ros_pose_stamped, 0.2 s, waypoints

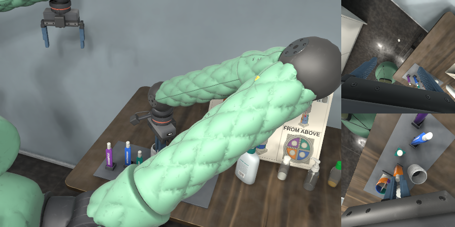R 491 -405 865, 0 0 -100, 92 39 0, 11. L 795 -74 1094, 0 0 -100, 0 -100 0, 110. Camera -445 -336 1661, 82 -8 -57, -6 -100 5
right_pose: {position: {x: 0.4911, y: -0.4047, z: 0.8646}, orientation: {x: -0.553, y: -0.833, z: 0.000, w: 0.001}}
right_gripper: {position: 0.0106}
left_pose: {position: {x: 0.7947, y: -0.0743, z: 1.0943}, orientation: {x: -1.000, y: 0.000, z: 0.001, w: 0.001}}
left_gripper: {position: 0.1100}

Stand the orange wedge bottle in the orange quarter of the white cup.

right_pose: {position: {x: 0.4912, y: -0.4048, z: 0.8686}, orientation: {x: -0.553, y: -0.833, z: 0.000, w: -0.001}}
right_gripper: {position: 0.0005}
left_pose: {position: {x: 0.7945, y: -0.0743, z: 1.0945}, orientation: {x: -1.000, y: 0.000, z: 0.002, w: 0.001}}
